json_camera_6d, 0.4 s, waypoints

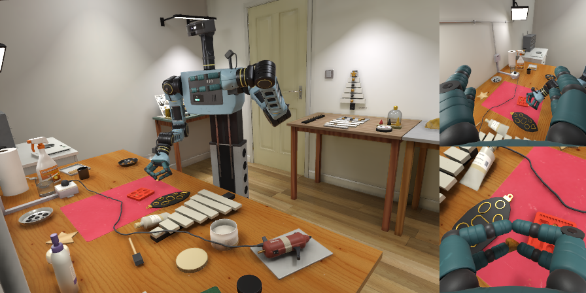R -296 154 1241, -12 86 -49, -97 0 25, 0, tips 19 -8 108, 19 7 108, -19 13 110, -19 -13 110. L -63 -218 922, -93 4 36, 34 -27 90, 112, tips 19 66 131, 19 -66 131, -19 -66 131, -19 66 131. Base. Camera 568, -7 -95 -29
{"right": {"position": [-0.296, 0.154, 1.241], "rotation": [-0.216, -0.504, -0.836, -0.969, 0.003, 0.249], "gripper": 0.000, "thumb": [0.019, -0.008, 0.108], "index": [0.019, 0.007, 0.108], "middle": [-0.019, 0.013, 0.110], "ring": [-0.019, -0.013, 0.110]}, "left": {"position": [-0.063, -0.218, 0.922], "rotation": [-0.131, -0.961, -0.244, 0.337, -0.274, 0.901], "gripper": 0.112, "thumb": [0.019, 0.066, 0.131], "index": [0.019, -0.066, 0.131], "middle": [-0.019, -0.066, 0.131], "ring": [-0.019, 0.066, 0.131]}, "base": [0.000, 0.000, 0.000]}

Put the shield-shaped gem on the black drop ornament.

{"right": {"position": [-0.195, 0.174, 1.219], "rotation": [-0.282, -0.512, -0.812, -0.937, -0.034, 0.347], "gripper": 0.000, "thumb": [0.019, -0.007, 0.108], "index": [0.019, 0.006, 0.108], "middle": [-0.019, 0.009, 0.108], "ring": [-0.019, -0.009, 0.108]}, "left": {"position": [-0.062, -0.217, 0.922], "rotation": [-0.133, -0.960, -0.245, 0.336, -0.276, 0.900], "gripper": 0.112, "thumb": [0.019, 0.066, 0.131], "index": [0.019, -0.066, 0.131], "middle": [-0.019, -0.066, 0.131], "ring": [-0.019, 0.066, 0.131]}, "base": [0.000, 0.000, 0.000]}
